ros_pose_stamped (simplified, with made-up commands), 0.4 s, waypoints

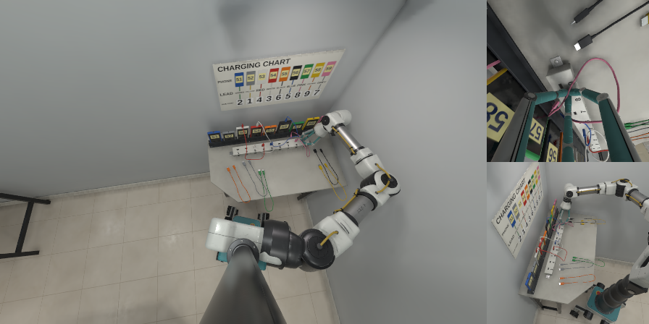R 643 -259 51, 0 34 -94, -87 47 17, 0, tips 0 -6 201, 5 4 201, -5 4 201. Base. Camera 39 2 1081, 35 8 -93, 20 -98 -1
pose: {position: {x: 0.6435, y: -0.2589, z: 0.0511}, orientation: {x: -0.494, y: 0.852, z: 0.150, w: 0.089}}
gripper: {position: 0.0000}
thumb: {thumb_x: 0.0000, thumb_y: -0.0057, thumb_z: 0.2009}
index: {index_x: 0.0052, index_y: 0.0036, index_z: 0.2013}
middle: {middle_x: -0.0047, middle_y: 0.0035, middle_z: 0.2012}
base: {forward: 0.0000, left: 0.0000, turn_left: 0.000}

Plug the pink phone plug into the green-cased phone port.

pose: {position: {x: 0.6545, y: -0.2551, z: 0.0900}, orientation: {x: -0.445, y: 0.881, z: 0.132, w: 0.088}}
gripper: {position: 0.0072}
thumb: {thumb_x: 0.0000, thumb_y: 0.0078, thumb_z: 0.1962}
index: {index_x: -0.0111, index_y: -0.0063, index_z: 0.1947}
middle: {middle_x: 0.0108, middle_y: -0.0064, middle_z: 0.1944}
base: {forward: 0.0001, left: -0.0003, turn_left: 0.000}
